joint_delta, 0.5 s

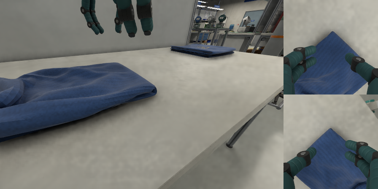R joints 139 43 -89 111 112 -83 -75, 388 -3 943, 3 -11 -99, -98 19 -5, 52, tips 0 -35 146, 12 34 147, -12 34 147. L joints 113 55 -66 92 -86 94 -45, 555 103 939, 7 -6 -100, -32 -95 3, 52, tips 0 35 145, 12 -34 147, -12 -34 146. Torso joints 385. Base. Head 0 32. Camera 185 0 931, 85 0 -53, 0 -100 0

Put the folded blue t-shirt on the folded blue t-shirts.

R488524466509489551672504t500498500i500502500m500502500 L500457480462490500701505t500503500i500498500m500498500 B500500500
